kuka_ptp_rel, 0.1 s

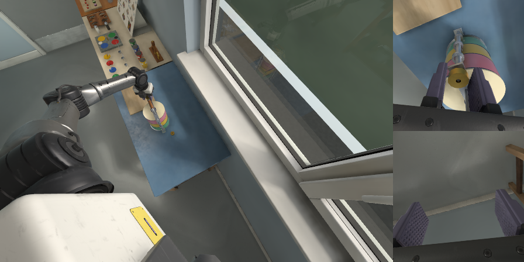R joints -36 29 -95 93 -41 -72 135, -288 -111 166, 0 0 -100, 42 91 0, 94. L joints 1 58 -19 69 64 -64 -148, 353 622 205, 0 0 -100, 66 -75 0, 33. Torso joints 678. Base. Head 46 69. Camera 199 40 1001, 25 26 -93, 72 -69 0

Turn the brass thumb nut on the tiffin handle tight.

L: PTP_REL {A1 -0.12, A2 0.11, A3 0.15, A4 0.22, A5 0.03, A6 -0.10, A7 0.41}
L: GRIP(39.4)
